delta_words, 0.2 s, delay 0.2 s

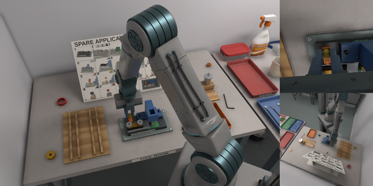R -63 812 656, 0 100 0, 97 0 24, 15. Base. Camera 1677, -2 72 69, 100 2 0

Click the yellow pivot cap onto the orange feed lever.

R up 1 tipaway 0 open 15 B500500500
